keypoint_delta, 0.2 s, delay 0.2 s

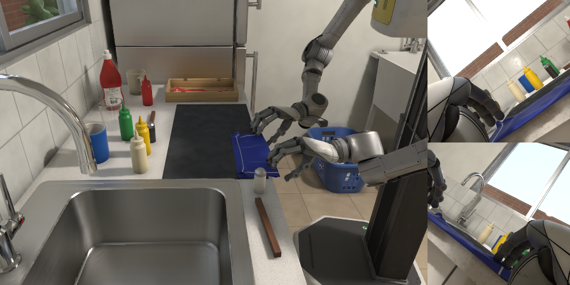R 166 495 958, -64 69 -33, -62 -72 -32, 60, tips 12 13 135, 25 89 136, 6 89 136, -11 89 131. L 183 486 757, -72 69 -7, 69 72 8, 60, tips 12 -13 134, 25 -89 136, 7 -89 135, -11 -89 131. Base. Camera 1400, 0 47 88, 100 0 0

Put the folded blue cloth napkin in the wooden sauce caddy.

R501510500504503501498497498t500500500i500500500m500500500r500500500 L498507501504504500498497499t500500500i500500500m500500500r500500500 B500500500
